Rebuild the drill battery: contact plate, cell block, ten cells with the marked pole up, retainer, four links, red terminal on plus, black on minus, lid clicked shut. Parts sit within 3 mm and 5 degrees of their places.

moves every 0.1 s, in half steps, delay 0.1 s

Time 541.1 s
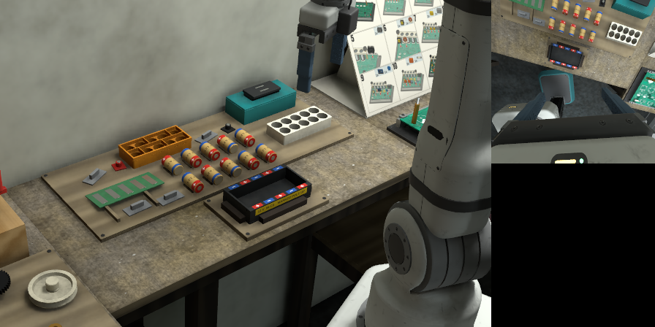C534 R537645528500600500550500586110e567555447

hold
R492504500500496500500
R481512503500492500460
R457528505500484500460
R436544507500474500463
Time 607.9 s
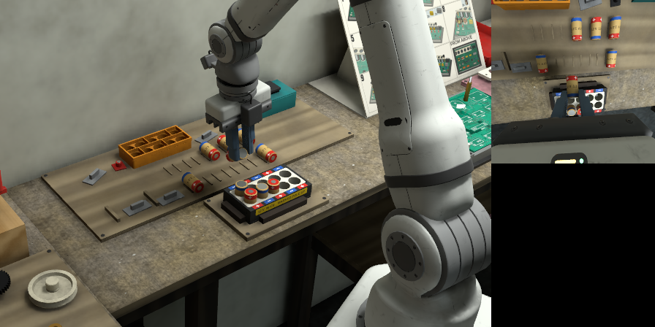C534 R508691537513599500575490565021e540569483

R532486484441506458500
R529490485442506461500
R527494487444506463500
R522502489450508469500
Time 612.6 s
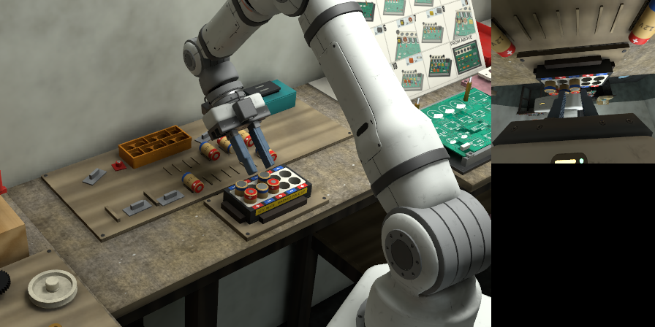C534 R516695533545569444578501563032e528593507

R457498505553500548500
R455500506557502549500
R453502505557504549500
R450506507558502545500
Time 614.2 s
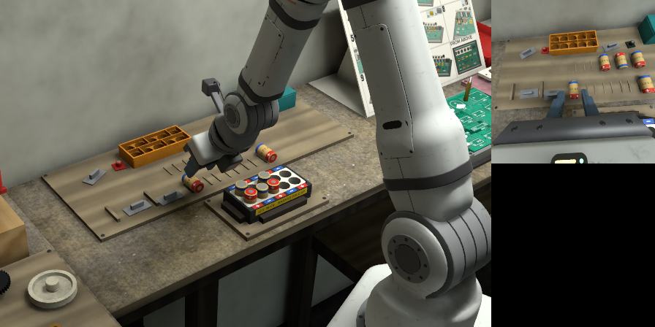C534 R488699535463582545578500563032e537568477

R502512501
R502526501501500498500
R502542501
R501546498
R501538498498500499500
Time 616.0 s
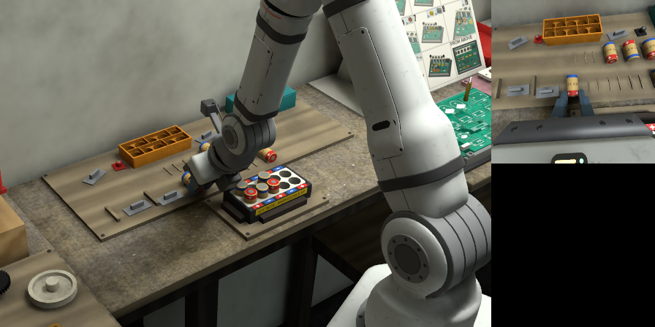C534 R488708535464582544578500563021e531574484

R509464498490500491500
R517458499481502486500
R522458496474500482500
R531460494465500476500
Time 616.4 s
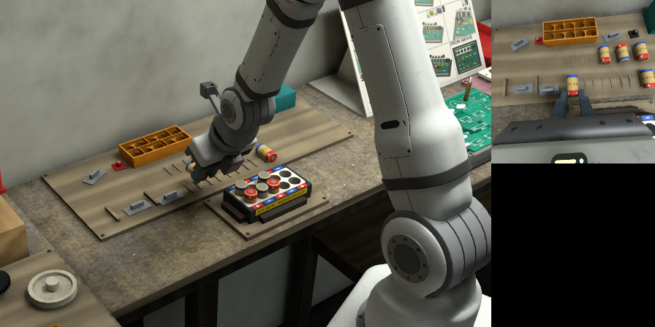C534 R490702534469587539578500563021e536569479

R536462491457498469500
R540464490450498463500
R541468489448498463500
R541472489447498460500
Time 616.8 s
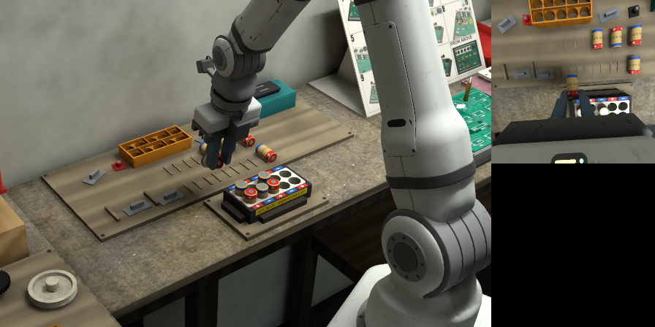C534 R497694533488599511578502563021e541566478

R539476488445498458500
R538480490445498453500
R536484489447498454500
R536488491447498454500
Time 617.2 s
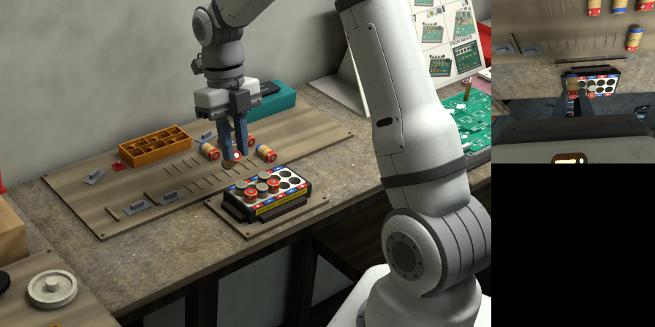C534 R506688530522593469578503563021e536573488

R534492491448500454500
R527500493456500458500
R518510495464500467500
R511518497475500478500
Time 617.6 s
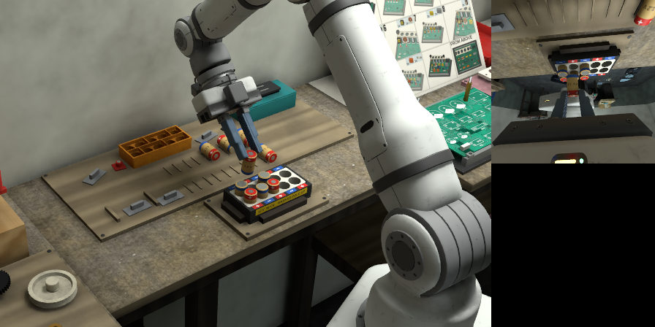C534 R512686529546567442578500563021e528588502

R509524498485500487500
R505522497493500494500
R502516499
R500510500
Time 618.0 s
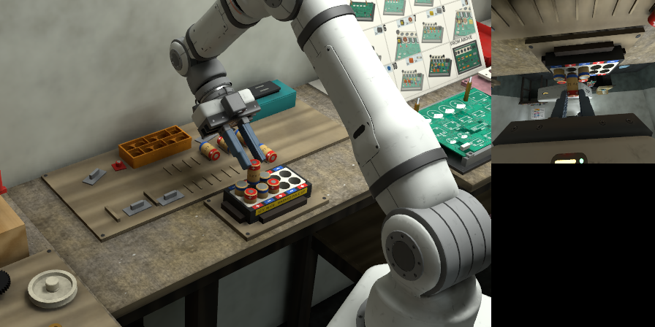C534 R513690528551557436578500562021e524597508

hold
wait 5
R500500500
R500504500499498502500
R500508500
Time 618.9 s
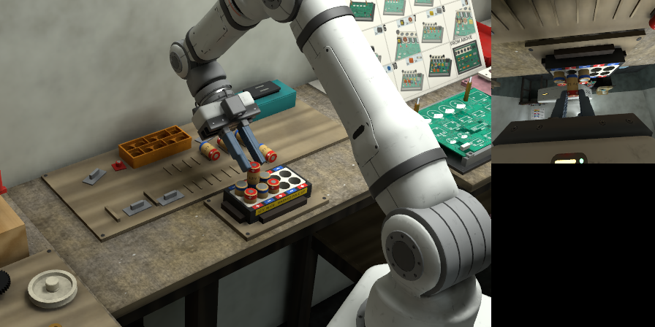C534 R513691528551557436578500562021e523598508

R501510498
R501510498
R500508500
R500508500
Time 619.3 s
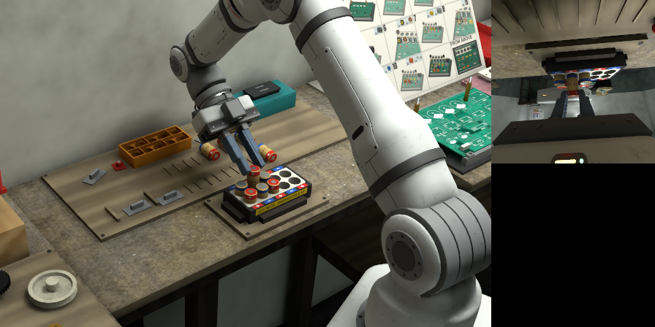C534 R513693528551557436578501563021e523599509

R500510500
R500508500500500500510
R500504500500500500507
hold
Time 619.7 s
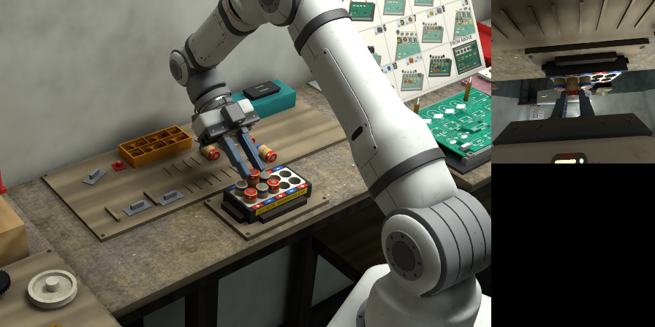C534 R513695528551557436578501563021e523600509

hold
hold
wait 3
R500494500
R499486502501500502500
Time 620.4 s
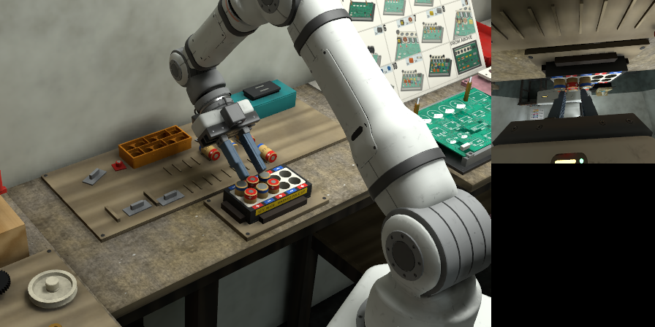C534 R513695528551557436578501563028e523600509

R496480507506500508500
R491478516511502513504
R486480529521502522500
R478488542533502532500
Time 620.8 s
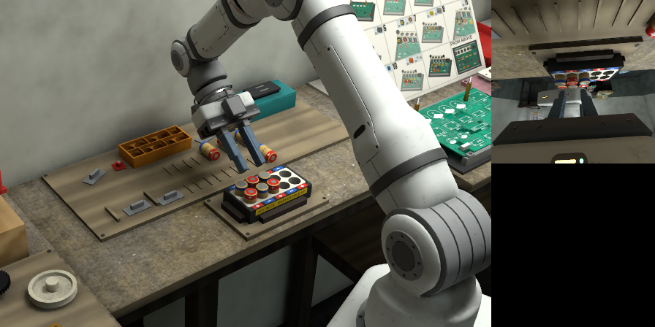C534 R512692530548562438578502563028e524596507

R473496553543502539500
R466506561548502545500
R463514566552502546500
R463518566554502544500
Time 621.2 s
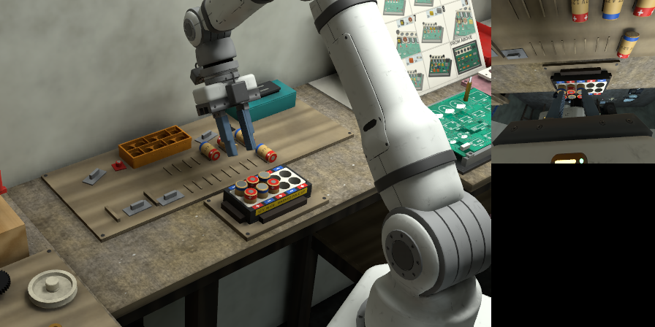C534 R507691540527587458578506563032e531586502

R463522566555502540500
R465526565556504539500
R469524558551504533500
R476520547542504526500
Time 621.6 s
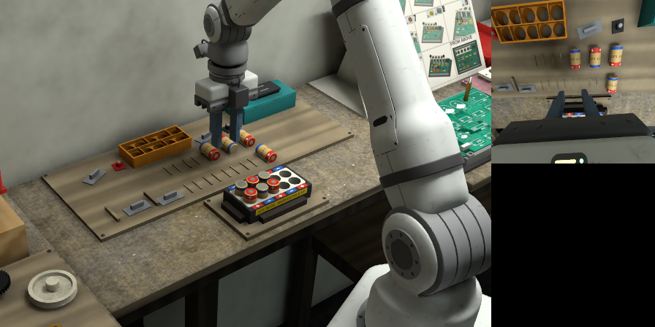C534 R499696554499600495577504563032e537579496

R482514534530502519500
R488510521521502512500
R495504509
hold
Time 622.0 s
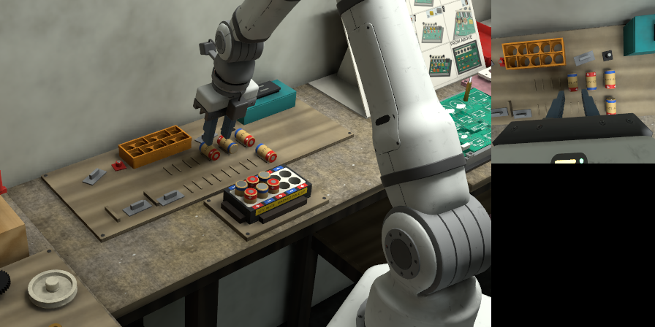C534 R495699562484597518578501563032e538577494

hold
hold
R500500500
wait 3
R500512500
R501526498
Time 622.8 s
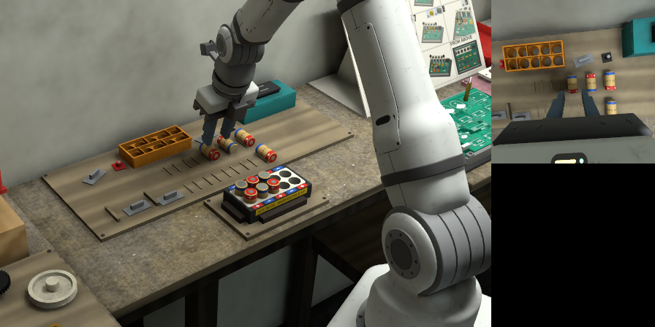C534 R495699562484597520578501562032e538577494

R501542498502498501500
R501546498
R501538498
R500524500
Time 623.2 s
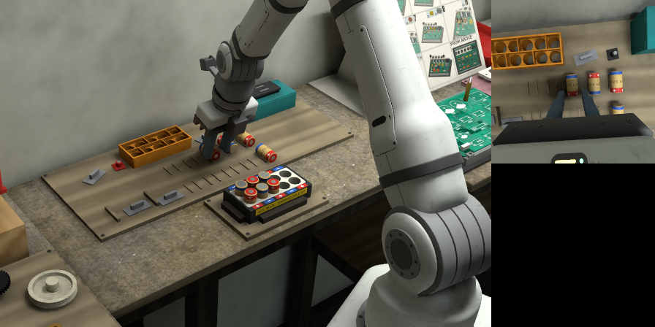C534 R495708562483596520578500563032e536580498

hold
R500502500
hold
R500500500500500500479
hold
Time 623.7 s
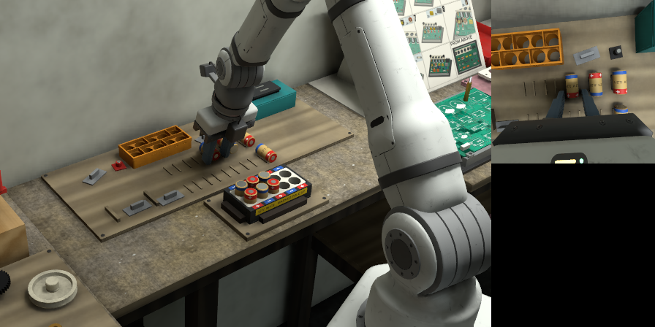C534 R495710562483596520578500563032e535582499

hold
hold
hold
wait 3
R500490500
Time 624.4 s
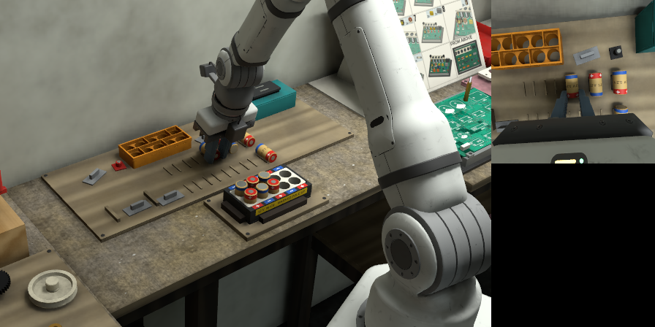C534 R495710562483596520578500563021e535582499

R501480498498502499500
R505470495494508498500
R512464493486514498500
R522460488475526499500
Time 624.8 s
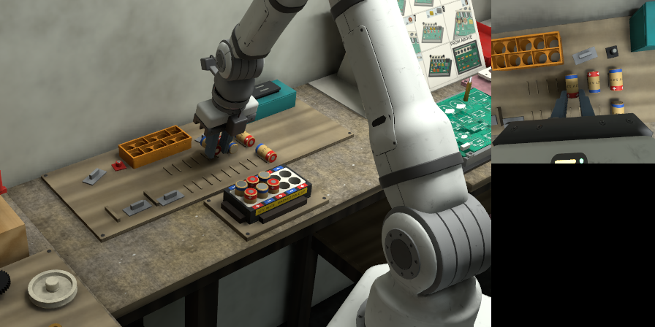C534 R496706561485597518580501560021e536580498

R531460480465536500500
R537466473454544500500
R540470470448548500500
R542472470446552501500
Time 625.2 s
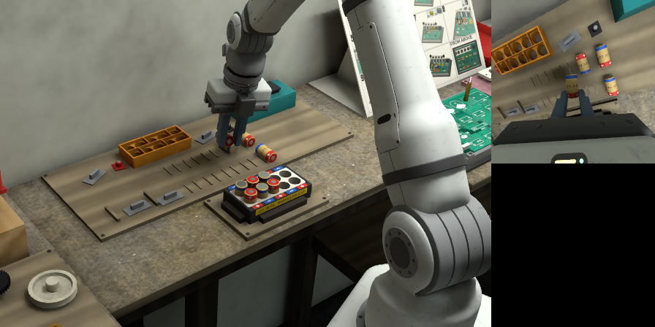C534 R502698557487599495593514534021e540578497

R544474469446552501500
R545476467445550503500
R543478466444548507500
R542478468445546510500
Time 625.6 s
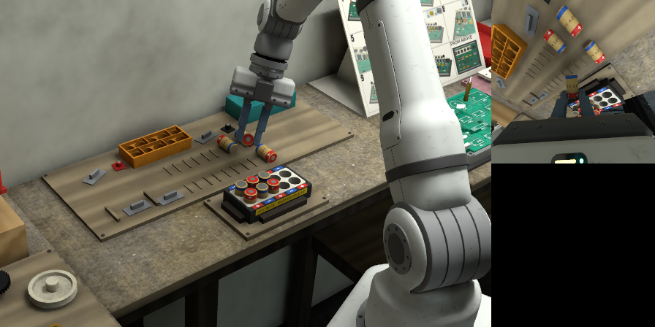C534 R511693550478591464597521491021e547580503

R545480467445546511500
R545480467442544513500
R545482465442544515500
R545486467443542519500
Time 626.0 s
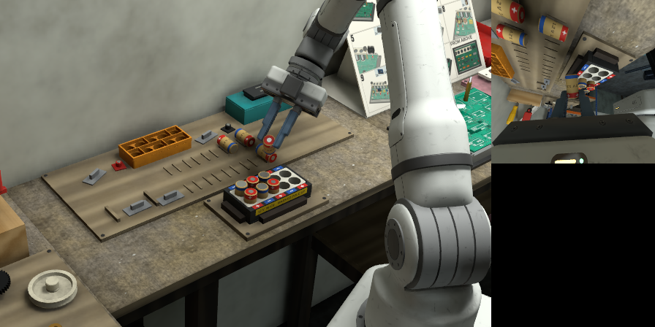C534 R520688543455568442586517453021e557584510

R545488467444540522500
R539496472450534521500
R534504476460526518500
R523516484473518513500
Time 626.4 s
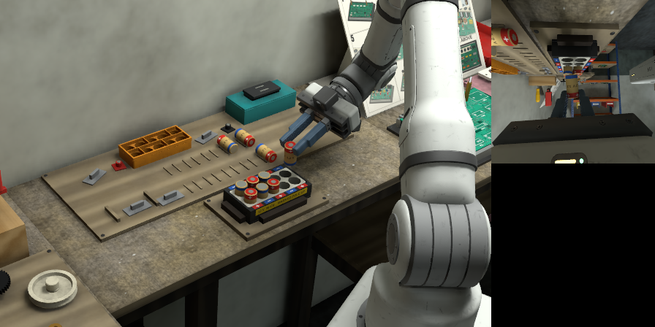C534 R528687537431537438568505427021e569591517

R513522489485510508500
R505522495493504504500
R501518498
hold
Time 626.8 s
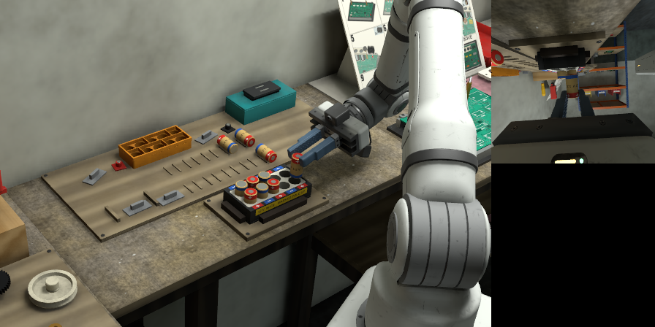C534 R531691535425526439563500422021e573597521

hold
hold
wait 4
R500502500
R498506499
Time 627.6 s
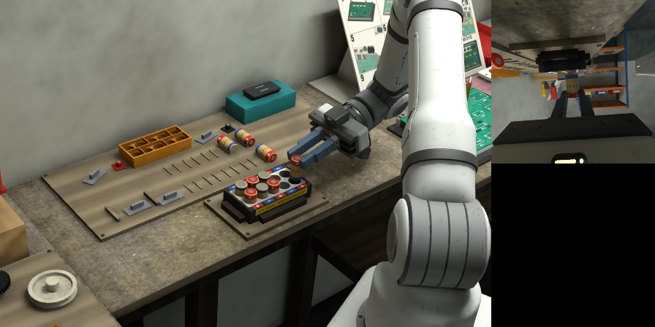C534 R531691535425526439563500422021e573597522

R498508499
R498508499
R500510500
R500510500
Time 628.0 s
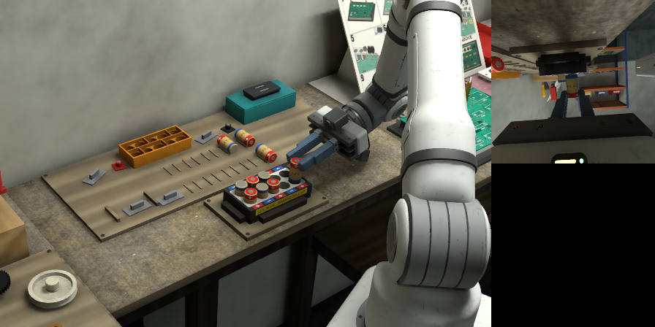C534 R531693535425526439563500422021e573599522

R500510500
R501510498
R501510498
R500510500
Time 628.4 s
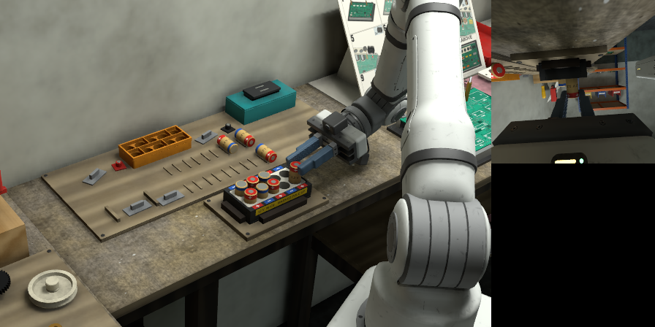C534 R530695535425526439563500422021e573600524

R500510500
R500510500
R500510500
R500510500
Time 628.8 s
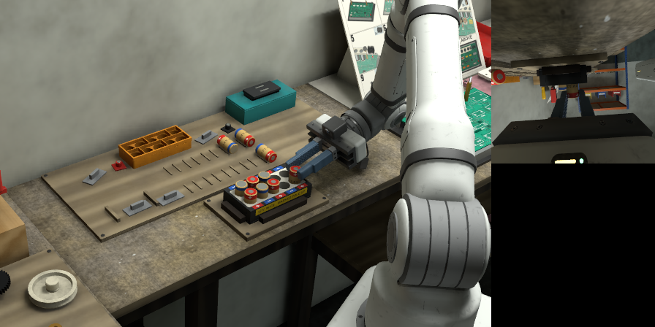C534 R531697535425526439563500422021e573602525

R500508500500500500510
R500504500500500500507
hold
hold
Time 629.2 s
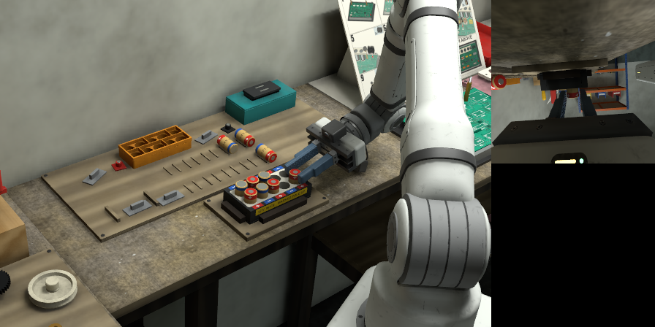C534 R530699535425526439563500422028e573603525

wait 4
R500492500
R500484500499500498500
R499478504494498490500
R495476509489496480504
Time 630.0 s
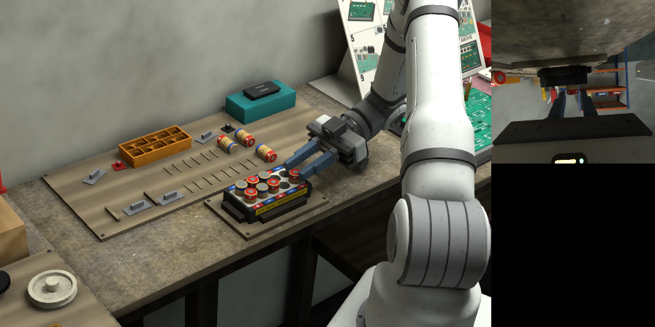C534 R530697535425527439563499422028e573602525

R493476519483494466500
R489482526478494452500
R487490532478496440500
R484496533477498433500
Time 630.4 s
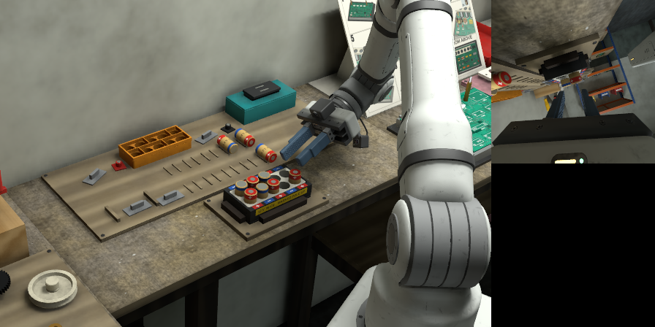C534 R529693539437537432562471427032e569598522

R486498535480502430500
R486502535485506427500
R486502535491510427500
R484502535498514427500
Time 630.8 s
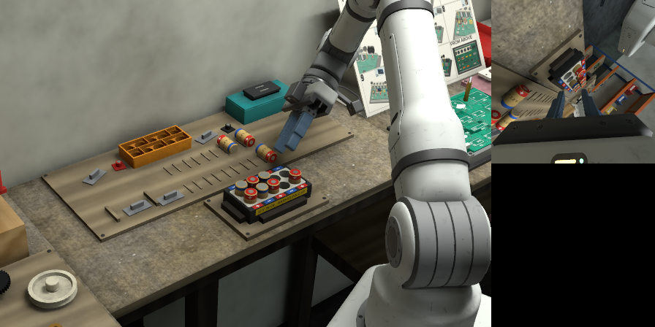C534 R526693547460555427536437432032e560598522

R485504537502518428500
R485506537507520429500
R485508537513524433500
R483508537518526435500
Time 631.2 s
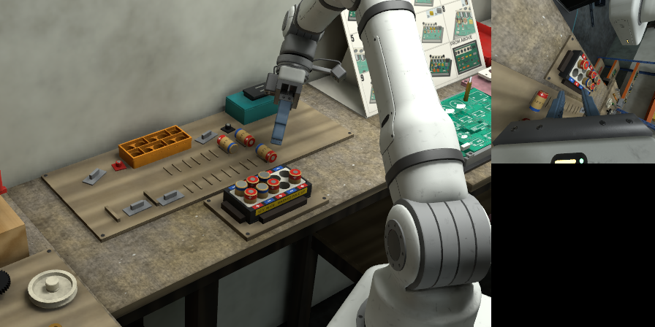C534 R523694553481570431498430429032e552599521

R486510535522530436500
R485512537528534439500
R485514537534536445500
R485514537537536450500
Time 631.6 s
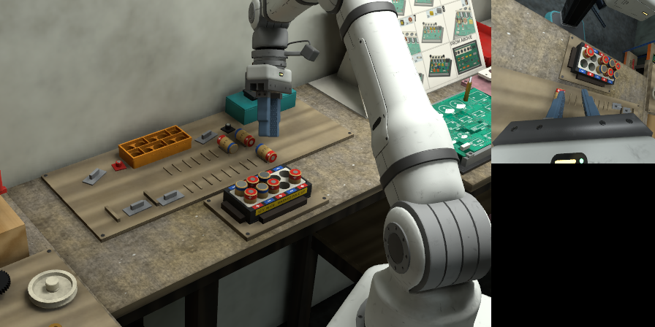C534 R520696562506585447449457425032e544599519

R486514534537534458500
R487512530534532466500
R490508520527524477500
R494504513518516486500
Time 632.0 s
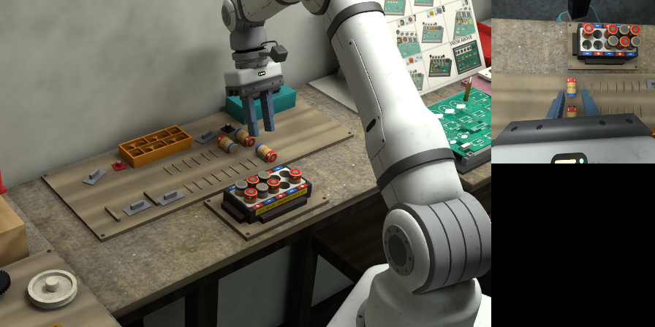C534 R517699569521592467425493434032e537598516

hold
R499500502502502499500
hold
hold
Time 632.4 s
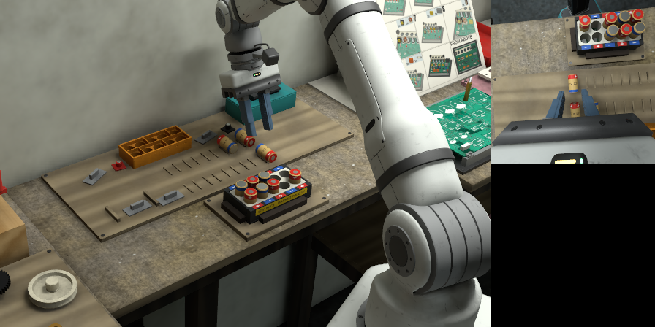C534 R516699570524593471422500437032e536598515

hold
R502512501
R500526500
R500540500
R500544500
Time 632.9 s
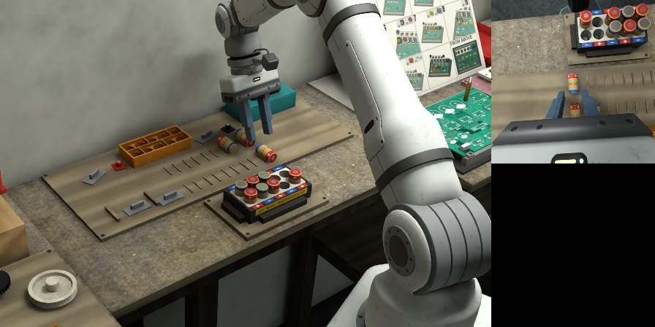C534 R516703570524593471422500437032e536599516

R501536498
R500522500
hold
hold
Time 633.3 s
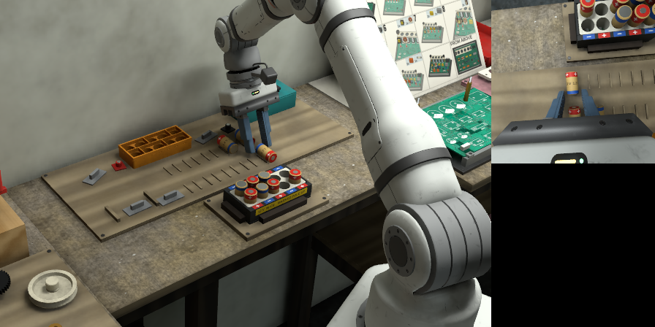C534 R516709570524593471422500437032e535603518

R500500500500500500479
hold
hold
hold
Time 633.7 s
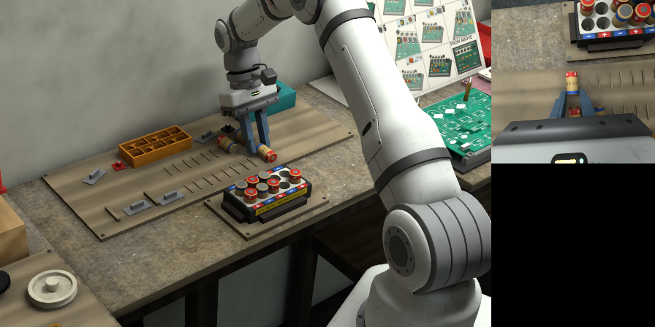C534 R516709570524593471422500437022e534603518

hold
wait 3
R500490500
R500482500
R501468496495496505500
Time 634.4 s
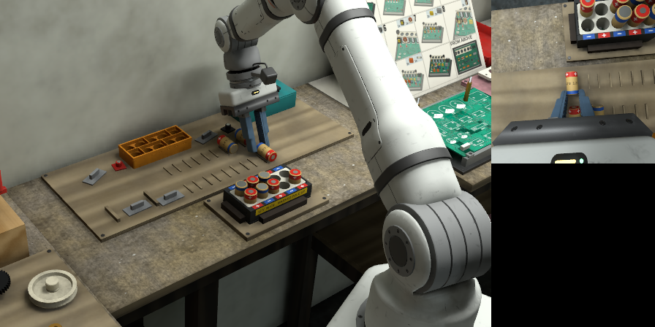C534 R516708570524593471422500437021e535603518

R505460489489490509500
R507454481481480517500
R508454471473472528500
R508460463468466539500
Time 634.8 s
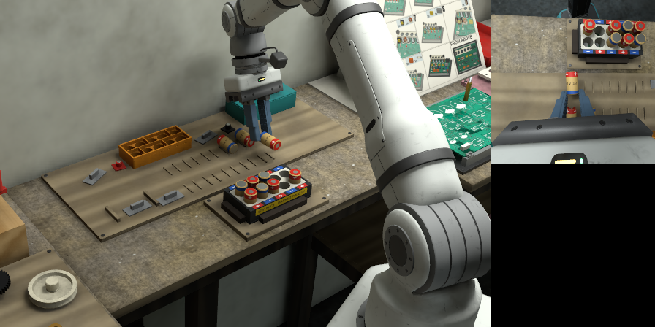C534 R517700567519591464430487430021e537599516

R512464458466464547500
R512468456466462553500
R512468458472462556500
R510472457479466561500
